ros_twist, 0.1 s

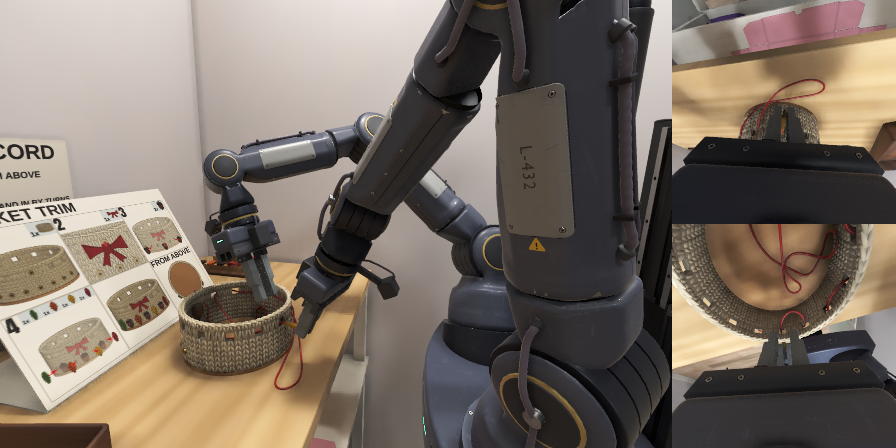R 460 7 113, -38 12 -92, -30 -95 0, 17. L 377 36 71, 41 -11 -91, 25 97 0, 7. Base. Camera 213 520 347, 22 -95 -20, -97 -23 1

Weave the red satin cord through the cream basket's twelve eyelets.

right_twist: {linear: {x: -0.035, y: -0.112, z: 0.004}, angular: {x: -0.34, y: -0.65, z: -1.22}}
right_gripper: {position: 0.032}
left_twist: {linear: {x: -0.009, y: 0.026, z: 0.007}, angular: {x: 0.00, y: 0.00, z: -0.50}}
left_gripper: {position: 0.000}
cmd_vel: {linear: {x: 0.000, y: 0.000}, angular: {z: 0.00}}
